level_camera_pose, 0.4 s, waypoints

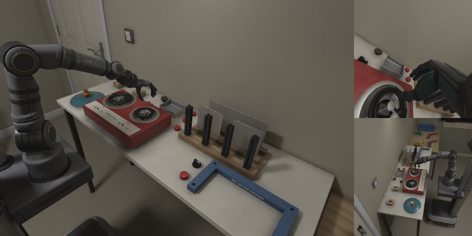R -129 498 908, 16 98 14, 86 -21 46, 40, tips 13 11 105, 17 64 105, 4 64 106. Base. Camera 1543, 1 56 83, 100 -2 0
R468625477516598514586479546040t500500500i500500500m500500500 B500500500

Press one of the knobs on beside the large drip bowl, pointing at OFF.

R466613498524593529582464545020t500510500i500491500m500492500
